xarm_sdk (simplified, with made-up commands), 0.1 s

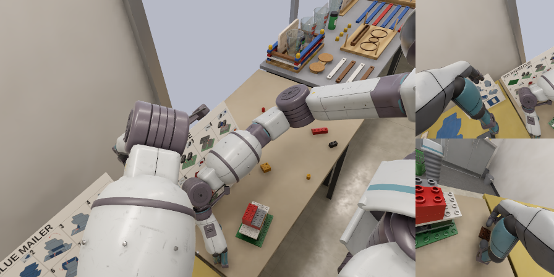R 449 251 1, -1 -1 -100, -80 60 0, 26, tips 24 26 133, 25 90 135, 8 54 93. L 520 328 506, 0 0 -100, -100 0 0, 119, tips 22 14 152, 30 -130 154, 6 -130 154. Base. Camera 110 517 1052, 50 -46 -74, -76 -64 -12
right.set_servo_cartesian([448.7, 250.9, 1.2, 179.9, -0.5, -126.5])
right.set_gripper_position(185)
right.move_thumb(24.0, 25.9, 133.0)
right.move_index(25.1, 90.1, 135.0)
right.move_middle(8.3, 54.3, 92.6)
left.set_servo_cartesian([520.4, 328.2, 505.6, -179.8, 0.2, -90.1])
left.set_gripper_position(850)
left.move_thumb(21.5, 13.5, 151.9)
left.move_index(29.9, -129.7, 153.6)
left.move_middle(5.8, -130.2, 154.5)
base.move(0.0, 0.0, 0.0)

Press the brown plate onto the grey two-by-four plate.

right.set_servo_cartesian([448.8, 251.1, -0.8, 179.9, -0.4, -126.5])
right.set_gripper_position(186)
right.move_thumb(24.0, 25.6, 133.0)
right.move_index(24.5, 89.9, 134.5)
right.move_middle(8.2, 53.7, 92.7)
base.move(-0.1, 0.0, 0.0)
